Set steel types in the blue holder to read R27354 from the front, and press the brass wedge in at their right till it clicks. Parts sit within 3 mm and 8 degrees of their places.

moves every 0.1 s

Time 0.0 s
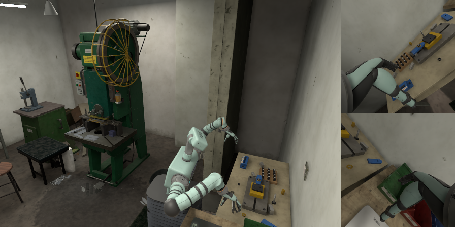C521 R588743495501600500593499464081t513490603i518589604m503590605e503720474 L633732667500600500407500536081t513510603i518411604m503410605e583738726

R500499502 L499501502
R500498503 L499499502
R500494503e490494503 L499495502e501484498
R500489503e489489503 L499490502e498478499
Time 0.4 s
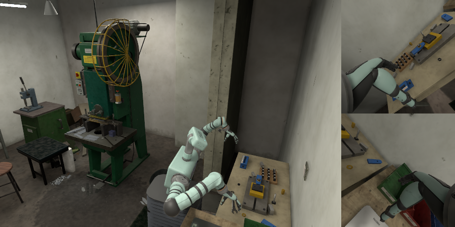C521 R588742495501600500593500464081t513490603i518589604m503590605e503720475 L633731667500600500407500536081t513510603i518411604m503410605e583737726

R500484503e489484503 L498486502e496472499
R499481503499500499500e490484502 L498483502499500499500e497469499
R500478502e490482502 L499479502e496465499
R501475502e492479502 L499476502e497461498
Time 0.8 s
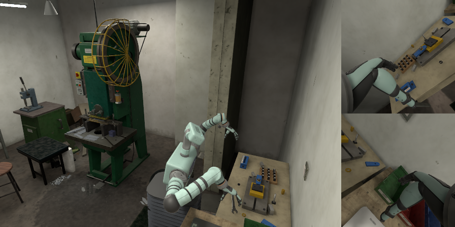C521 R587732495502600499593498464081t513490603i518589604m503590605e503713475 L632722667501600500407501536081t513510603i518411604m503410605e580727727

R501476503e491479502 L500478502e497462498
R501479503e489478503 L500479502e496462498
R501480502e489479503 L500481502e496464498
R501480502e489481502 L500481502e497465498
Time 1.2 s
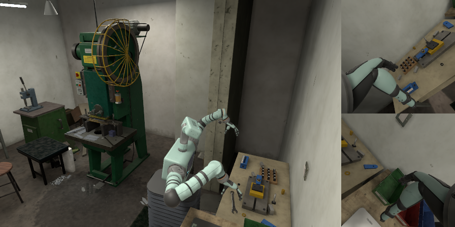C521 R587722495502600500593498464081t513490603i518589604m503590605e503704475 L632712667500600500407501536081t513510603i518411604m503410605e577715728

R501480502e489480502 L500481502e497465498
R501479502e489478502 L499480502e496463498
R501477503e489478502 L499478501e496462497
R501479502e489479502 L500479502e497463497
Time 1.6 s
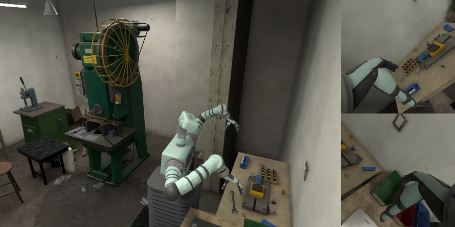C521 R587713495502600500593498464081t513490603i518589604m503590605e504695475 L632702667501600500407501536081t513510603i518411604m503410605e575703728

R501480502e489480502 L500481502e497464497
R501480502e489480502 L500481502e497464497
R500480502e489480502 L500481502e497464497
R500479502e489479502 L500480502e498463496
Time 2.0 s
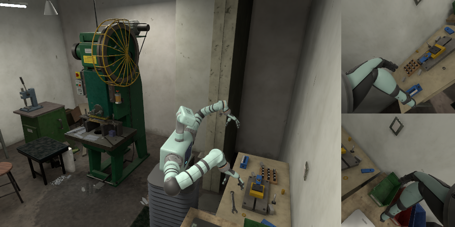C521 R587704495501600500593499464081t513490603i518589604m503590605e504686476 L632693667500600500407501536081t513510603i518411604m503410605e573692728

R501479502e489478502 L500479502500500500500e498463496
R501479502e489479502 L500480502e498464496
R501480502e490480501 L500481501e498465496
R501481502e489480501 L500481502e498465496
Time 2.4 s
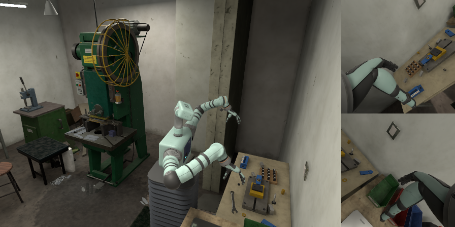C521 R588695494501600500593498464081t513490603i518589604m503590605e504677476 L632684667500600500407500536081t513510603i518411604m503410605e572680728

R501480503e489479501 L500480502e498465496
R500481503500500501500e489480501 L500482502e499466496
R500481502e489480501 L500481502500500500500e499466496
R501480502e489480501 L500481502e499466496
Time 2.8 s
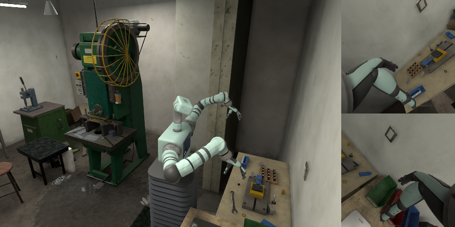C521 R588686495501600500593499464081t513490603i518589604m503590605e504667477 L633675667500600500407500536081t513510603i518411604m503410605e571670728

R501480502e488481500 L500481502e499467496
R500482502e488481500 L500482502e499467496
R500485502e487481500 L499485502e499469497
R501488502e487484500 L499489502e499473497
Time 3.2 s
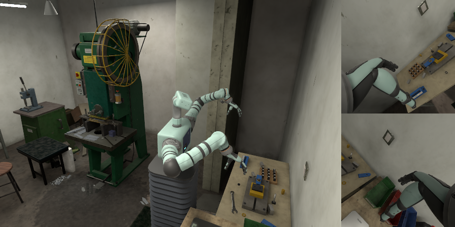C521 R588678494501600500593499464081t513490603i518589604m503590605e503658477 L633667667500600500407500536081t513510603i518411604m503410605e570661729

R501492502e488490500 L499493503e500479497
R500497503 Le501486496
L500499502
hold
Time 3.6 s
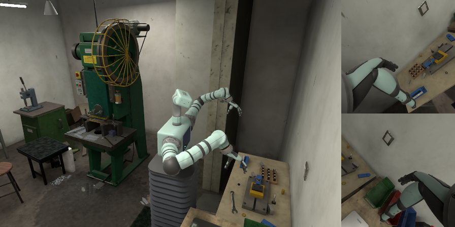C521 R588677495501600500593499464081t513490603i518589604m503590605e503656477 L633666667500600500407500536081t513510603i518411604m503410605e571659729

hold
hold
hold
B501504494
B503511483
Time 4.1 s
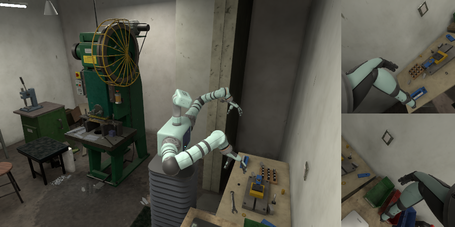C521 R587677494501600500593499463081t513490603i518589604m503590605e503656477 L634666665500600500407500537081t513510603i518411604m503410605e572659729

B505519470
B507526458
B509533447
B511538439
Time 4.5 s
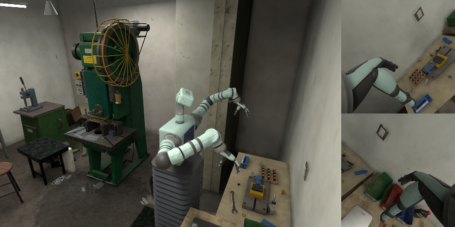C521 R579677496501600499587499450081t513490603i518589604m503590605e495656489 L649666660500600500413500549081t513510603i518411604m503410605e593660730

B513542433
B514547427
B514546426
B514546428
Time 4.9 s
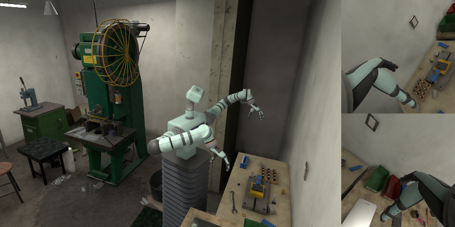C521 R566676503500600499573499432081t513490603i518589604m503590605e479656513 L671666646500600499426501568081t513510603i518411604m503410605e631657725

B513543431
R503504493501500500500 B512539436
B511534443
B510529453
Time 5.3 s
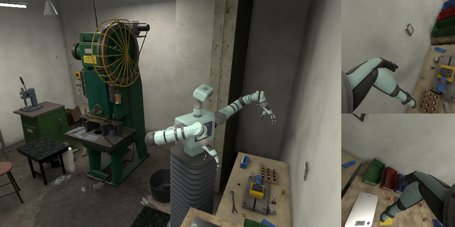C521 R558677507500600500559499419081t513490603i518589604m503590605e473656537 L688666628500600500441500580081t513510603i518411604m503410605e664655714

B507522464
B504514477
B501506489
hold
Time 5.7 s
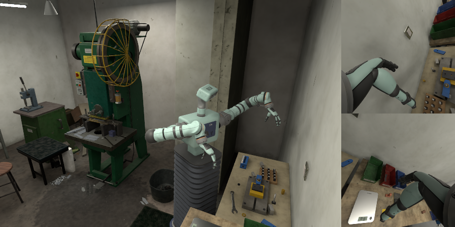C521 R554677509500600499554499416081t513490603i518589604m503590605e471656547 L692666622500600500446500584081t513510603i518411604m503410605e676655708

hold
hold
hold
hold
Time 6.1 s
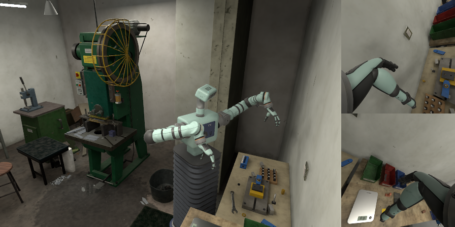C521 R553677509501600500554499416081t513490603i518589604m503590605e472656546 L691666621500600500446500584081t513510603i518411604m503410605e676656708

hold
hold
hold
hold
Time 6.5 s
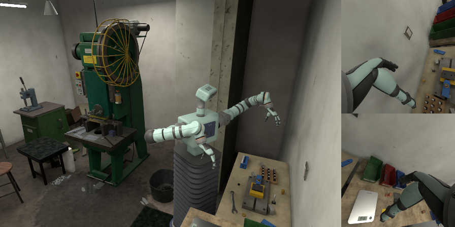C521 R554677509500600499554499416081t513490603i518589604m503590605e472656546 L691666622500600500445500584081t513510603i518411604m503410605e676656708

hold
Le502502498
Le505507496
Le508512493
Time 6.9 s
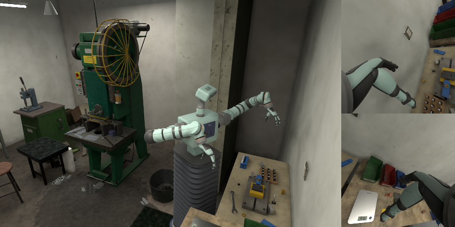C521 R554677509500600500554499416081t513490603i518589604m503590605e472656546 L691666622500600500445500584081t513510603i518411604m503410605e677657707

Le510515490
Le512519487
Le513522484
Le513523480
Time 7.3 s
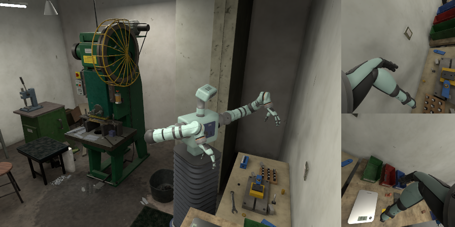C521 R554677509500600500554499416081t513490603i518589604m503590605e472656546 L691666622500600500445500584081t513510603i518411604m503410605e683666701

Le513525476
Le509518481
hold
hold
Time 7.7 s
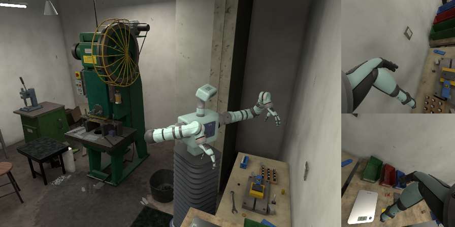C521 R554677509500600500554499416081t513490603i518589604m503590605e472656546 L691666622500600500446500584081t513510603i518411604m503410605e686674694

hold
hold
hold
Lm500502500
Li498500500m500517498
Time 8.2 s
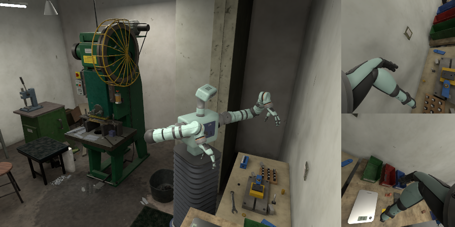C521 R554677509500600500554499416081t513490603i518589604m503590605e472656546 L691666622500600500445500584081t513510603i518411604m503411605e686674694

Li496500500m500540486
Li496500500m501547466
Li497500500m502534461
Lm502514472
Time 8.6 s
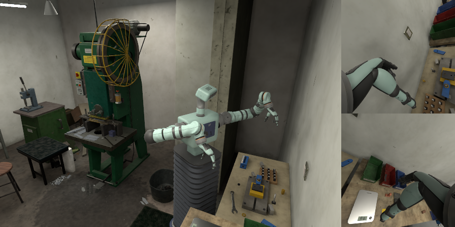C521 R554677509500600500554499416081t513490603i518589604m503590605e472656546 L691666622500600500445500584062t513510603i514411604m504460575e686674694

hold
Lm500500496
Lt500499500i500501500
L500506501500499500500t500494501i500506501
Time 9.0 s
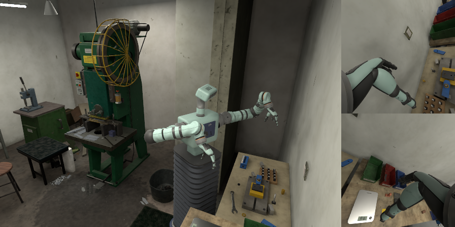C521 R554677509500600500554499416081t513490603i518589604m503590605e472656546 L691666622500600500445500584060t513510603i513412604m505463563e686674694

L502513501500498500500t500489501i500511501e502512498
L506526502500495500500t500485501i500515501e501526497
L510540502500493500500t500487500i500514500
L514552501500491500500t500488500i500513500
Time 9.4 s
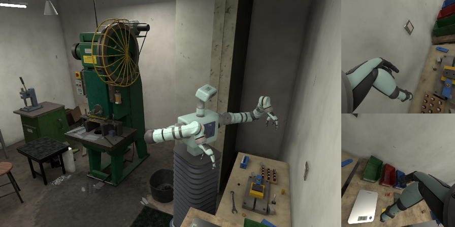C521 R554677509500600500554499416081t513490603i518589604m503590605e472656546 L694677622500600500440500580038t513496605i513427605m505463563e686685694

L516560501500489500500t500487500i500512500e489556499
L516565502500488499500t500487500i500512500e483563494
L516566502500488499500t500490500i500505500e476564491
L516566501501488500500t500496500i500505500e470564487
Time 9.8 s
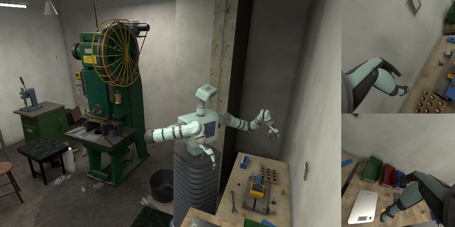C521 R554677509500600500554499416081t513490603i518589604m503590605e472656546 L702705622500600499427500568017t513482605i513441605m505463563e678713692

L516565501501488500500t500497500e464559483
L516566501500488499500t500498499i500504499e460552486
L516566501500488499500t499500500i499500500
L517566501501488499500t500497499i500503499
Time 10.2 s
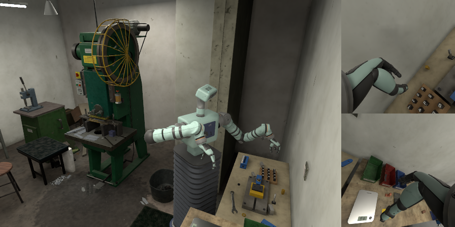C521 R554677509500600500554499416081t513490603i518589604m503590605e472656546 L709734622499600499415499553013t513479604i513444605m505463563e662736687

L517565501501489499500t501490498i501509498m500500498
L515564501500490499500t501484495i502516495m500500497
L514563501500490499500t499502501i499497501m500501500
L512558500500492499500t499507502m500500501
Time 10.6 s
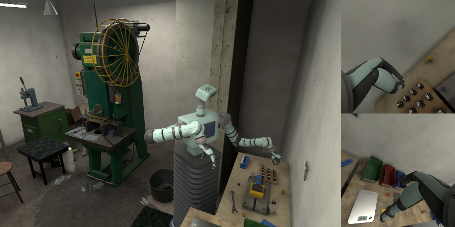C521 R554677509501600500554499416081t513490603i518589604m503590605e472656546 L716762623499600500408499539000t513469602i514454602m505463560e652742687

L510552500500493499500
L508540500499495499500m500500501
L505526500499497499500
L502513500
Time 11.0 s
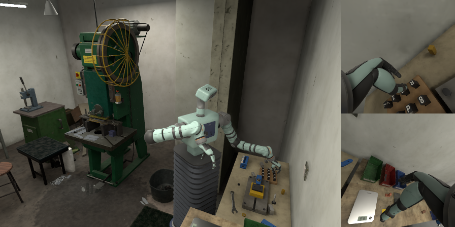C521 R554677509500600500554499416081t513490603i518589604m503590605e472656546 L720780623499600500405499531011t512477604i513444605m505463562e649744686

hold
L500501501
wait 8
L499501501
hold
hold
